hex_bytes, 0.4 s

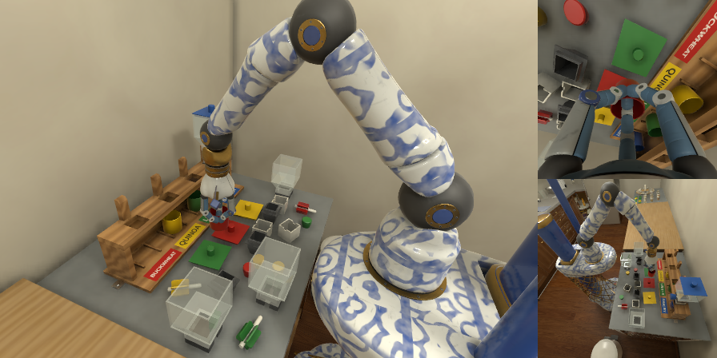R -105 493 603, 0 100 2, -91 -1 42, 0, tips 0 -7 145, 6 3 145, -8 4 146. Base. Camera 609, 4 51 86, 100 -7 0

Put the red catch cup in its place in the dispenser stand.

C22A6188A7EE7E473FFDA800800800800800800800800800800800800
